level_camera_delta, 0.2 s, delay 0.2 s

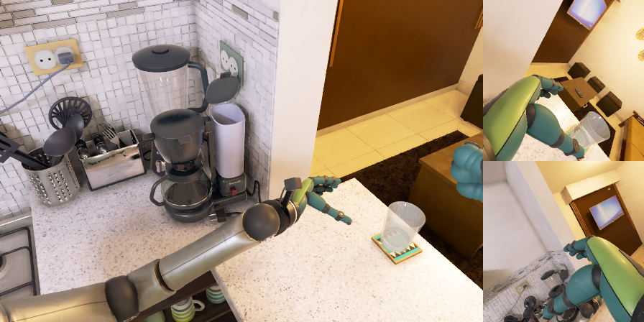R 100 155 111, -73 18 66, 55 -40 73, 96, tips 15 -12 123, 21 106 124, 4 106 125, -13 107 122, -28 104 102. L 225 597 574, 94 33 2, 1 1 -100, 96, tips 15 12 123, 21 -106 124, 4 -107 125, -13 -107 122, -28 -104 102. Camera 767, 0 64 77, 100 0 0

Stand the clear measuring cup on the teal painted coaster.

done
